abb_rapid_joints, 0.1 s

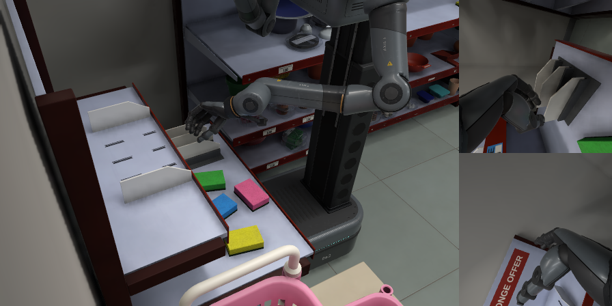R joints 8 7 -27 138 -23 -57 128, 545 -86 554, 70 70 15, 71 -67 -20, 96, tips 17 -13 122, 29 106 124, 6 107 125, -18 107 121. L joints 4 40 -43 111 27 -28 -54, 529 97 114, 71 2 -70, -4 100 -1, 21, tips 17 -27 123, 25 -63 124, 6 -65 124, -14 -66 121. Torso joints 763. Camera 884 1040 898, -33 -68 -65, -90 43 0
T_ROB_R: MoveAbsJ [8.0,6.7,-27.2,137.6,-23.4,-57.4,128.0], vmax, fine, tool0;
T_ROB_R: g_MoveTo 96.0;
T_ROB_R: Set_thumb [16.8,-12.7,121.9];
T_ROB_R: Set_index [29.1,105.9,123.5];
T_ROB_R: Set_middle [5.6,107.0,124.6];
T_ROB_R: Set_ring [-18.0,106.8,121.1];
T_ROB_L: MoveAbsJ [4.2,40.1,-42.9,110.7,27.3,-28.5,-54.2], vmax, fine, tool0;
T_ROB_L: g_MoveTo 20.5;
T_ROB_L: Set_thumb [17.1,-27.4,123.2];
T_ROB_L: Set_index [25.0,-63.4,124.2];
T_ROB_L: Set_middle [5.6,-65.4,124.3];
T_ROB_L: Set_ring [-14.2,-65.7,121.1];
Set_torso [762.7];

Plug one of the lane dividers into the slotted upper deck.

T_ROB_R: MoveAbsJ [8.2,6.7,-27.1,137.6,-23.3,-57.5,127.9], vmax, fine, tool0;
T_ROB_L: MoveAbsJ [3.9,39.3,-43.0,109.8,27.0,-28.0,-54.8], vmax, fine, tool0;
T_ROB_L: g_MoveTo 20.2;
T_ROB_L: Set_thumb [17.1,-30.5,122.6];
T_ROB_L: Set_index [24.9,-63.3,123.9];
T_ROB_L: Set_middle [5.6,-64.4,124.3];
T_ROB_L: Set_ring [-14.6,-65.2,121.2];
